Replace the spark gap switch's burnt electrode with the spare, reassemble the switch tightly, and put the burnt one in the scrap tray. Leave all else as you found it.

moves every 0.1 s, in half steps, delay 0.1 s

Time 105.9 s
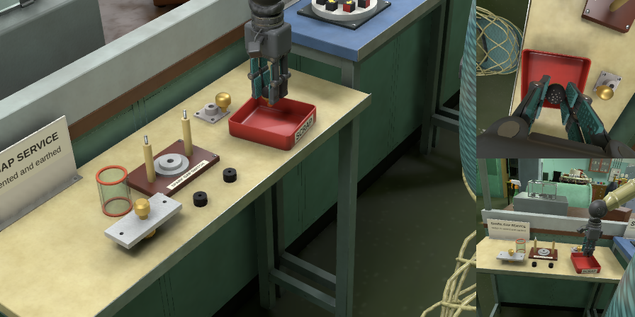C535 R509709597500600500422500562031e576577664

hold
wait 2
R505500496
R510506492
R506526493
R501546497
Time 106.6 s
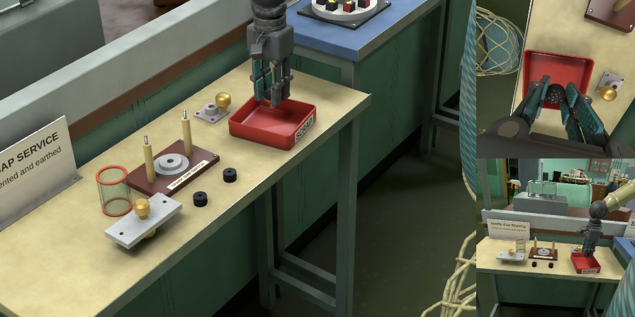C535 R511712596500600500422500563031e575578664

R500554500
R499550498501500502500
R499530498
R500514500
hold
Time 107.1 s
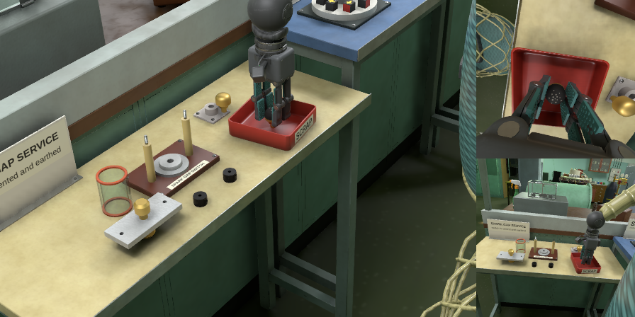C535 R511722596500600500422500563031e570584663

hold
R500508500500500500513
hold
hold
hold
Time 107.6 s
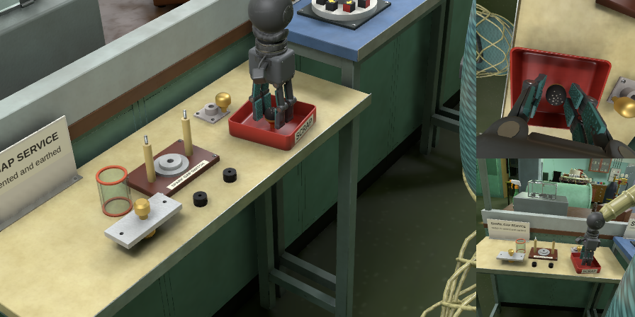C535 R511723596500600500422500563044e569584663

hold
hold
hold
hold
R500488500
R500476500
